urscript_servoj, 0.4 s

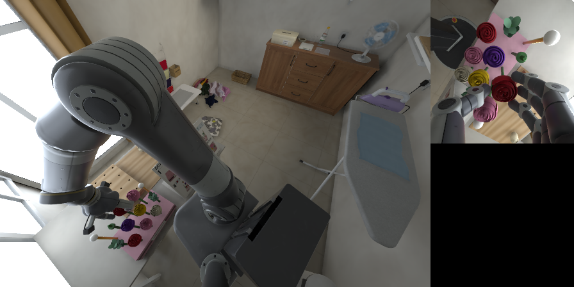R joints -22 19 26 123 -24 46 -4, 368 313 1028, 1 1 -100, 66 75 1, 50, tips 0 -35 176, 30 25 177, 0 38 179, -30 24 177. Torso joints 837. Base. Camera -9 106 1695, 41 -40 -82, -70 -71 0
servoj([-0.3880, 0.3300, 0.4512, 2.1438, -0.4258, 0.8099, -0.0728])
rq_move(172)
set_thumb([0.000, -0.035, 0.176])
set_index([0.030, 0.025, 0.177])
set_middle([0.000, 0.038, 0.179])
set_ring([-0.030, 0.024, 0.177])
set_torso([0.837])
set_base([0.000, 0.000, 0.0000])

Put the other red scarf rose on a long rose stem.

servoj([-0.3928, 0.3411, 0.4469, 2.1469, -0.4307, 0.7944, -0.0599])
rq_move(197)
set_thumb([0.000, -0.025, 0.174])
set_index([0.030, 0.024, 0.177])
set_middle([0.000, 0.026, 0.177])
set_ring([-0.030, 0.023, 0.177])
set_base([0.000, 0.000, 0.0002])
